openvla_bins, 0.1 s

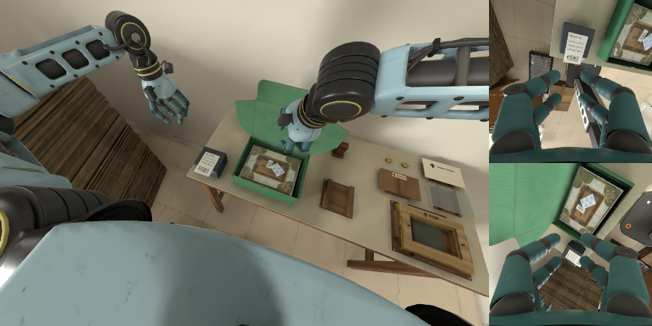R 117 -75 423, -4 10 99, 7 99 -10, 25, tips 19 -21 131, 19 21 131, -19 21 131, -19 -21 131. L -220 -150 524, 11 56 82, 98 8 -18, 25, tips 19 20 131, 19 -21 131, -19 -21 131, -19 20 131. Base. Camera 728, 0 -50 -87

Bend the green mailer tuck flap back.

133 122 129 127 130 132 57 128 128 128 128 128 128 128 128 128 128 128 128 134 124 132 124 125 115 57 128 128 128 128 128 128 128 128 128 128 128 128 128 128 128
